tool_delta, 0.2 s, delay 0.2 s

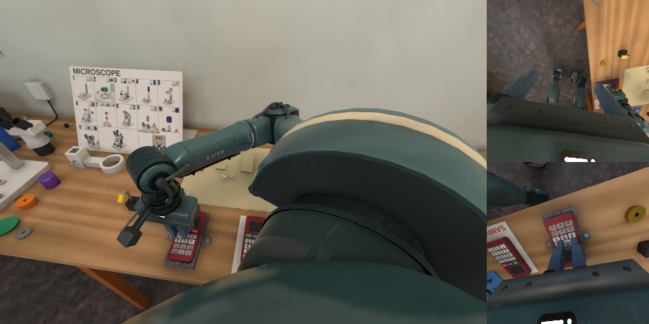R -149 441 232, 0 100 0, -98 0 19, 13. L -423 166 78, 0 100 0, 55 0 84, 110. Base. Head -57 43. Camera 1286, 0 68 73, 100 0 0

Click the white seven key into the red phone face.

R518509510499500493496 L500500500 B500500500 E500500
